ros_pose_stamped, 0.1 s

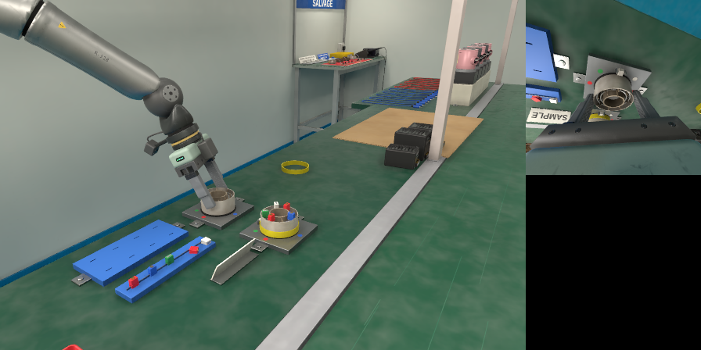R 528 -368 43, 16 -40 -90, 93 38 0, 71. Base. Camera -23 -879 386, 76 53 -37, 57 -82 -1
pose: {position: {x: 0.5283, y: -0.3683, z: 0.0433}, orientation: {x: 0.545, y: 0.809, z: -0.122, w: 0.182}}
gripper: {position: 0.0706}
base: {forward: 0.0000, left: 0.0000, turn_left: 0.000}

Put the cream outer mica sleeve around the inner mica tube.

pose: {position: {x: 0.5284, y: -0.3681, z: 0.0436}, orientation: {x: 0.544, y: 0.810, z: -0.123, w: 0.182}}
gripper: {position: 0.0856}
base: {forward: -0.0001, left: 0.0000, turn_left: 0.000}
